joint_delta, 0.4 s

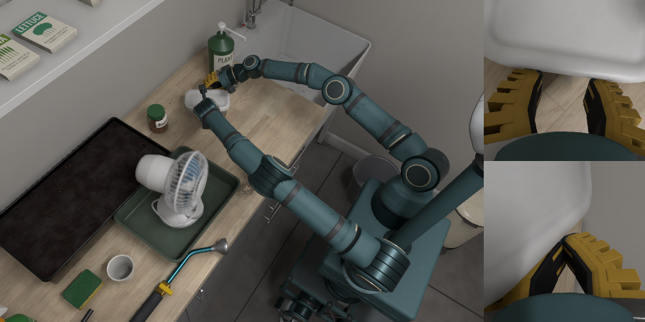R joints 14 73 18 38 28 33 12, 869 -157 74, 67 57 -48, 41 26 88, 0. L joints -3 73 22 44 -20 42 -39, 792 -50 63, 35 -48 -80, -80 -60 1, 42. Torso joints 124. Camera 248 665 1145, 25 -48 -84, -83 -55 7

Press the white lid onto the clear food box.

R503505504504502498493500 L499507499498500493501499
